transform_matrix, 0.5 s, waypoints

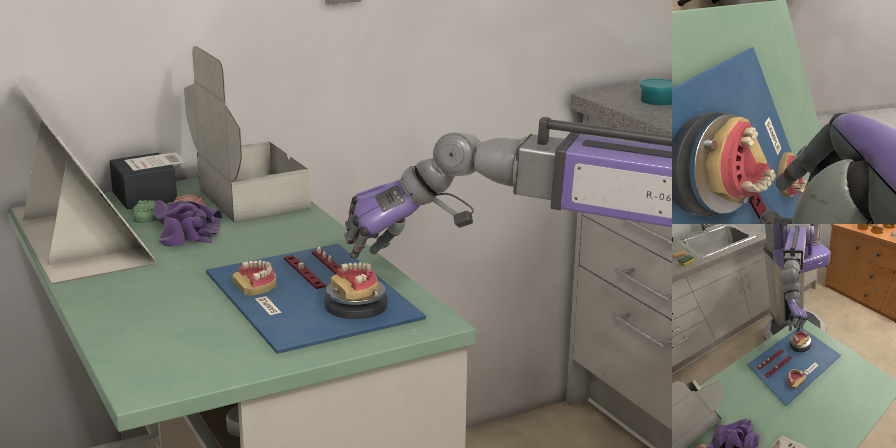R 628 -336 95, 19 -52 -83, 95 32 1, 6, tips 15 31 122, 15 67 123, 6 37 87, -8 32 78, -18 32 71. Base. Camera 889 1336 812, -12 -92 -37, -99 14 -2
matrix: -0.263 0.946 0.190 0.628 0.789 0.324 -0.522 -0.336 -0.555 0.013 -0.832 0.095; gripper: 0.006; thumb: 0.015 0.031 0.122; index: 0.015 0.067 0.123; middle: 0.006 0.037 0.087; ring: -0.008 0.032 0.078; little: -0.018 0.032 0.071
base: 0.000 0.000 0.000

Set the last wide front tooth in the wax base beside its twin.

matrix: -0.174 0.977 0.120 0.663 0.804 0.212 -0.556 -0.464 -0.569 0.000 -0.823 0.080; gripper: 0.005; index: 0.015 0.065 0.123; middle: 0.006 0.036 0.087; ring: -0.008 0.032 0.077; little: -0.018 0.032 0.070
